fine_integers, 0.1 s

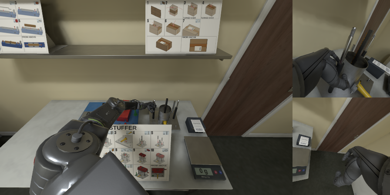R 492 -265 512, 0 -1 -100, 100 0 0, 21, tips 14 16 91, 14 63 91, 6 37 63, -8 34 55, -18 32 50. L 608 375 141, 24 -81 -53, -96 -28 -2, 23, tips 13 -15 91, 14 -64 91, 5 -37 58, -9 -34 54, -19 -34 48. Base. Head 41 40. Camera 117 57 775, 58 49 -65, 65 -76 0
49247,-26519,51197,22181,22115,-87,2088,1354,1627,9067,1376,6290,9132,551,3660,6261,-802,3360,5524,-1797,3248,4989,60835,37453,14061,18644,-14147,10473,2290,1349,-1488,9110,1426,-6376,9136,516,-3700,5783,-853,-3433,5408,-1860,-3398,4761,0,0,0,7070,7064

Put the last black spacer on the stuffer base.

49335,-26593,51137,22187,22121,-98,2101,1303,1587,9063,1354,6355,9143,550,3660,6295,-802,3361,5534,-1753,3283,5035,60978,37100,14034,18622,-14162,10449,2167,1321,-1563,9020,1357,-6255,9127,517,-3693,6387,-855,-3439,5465,-1857,-3397,4845,8,-10,-2,7053,7060
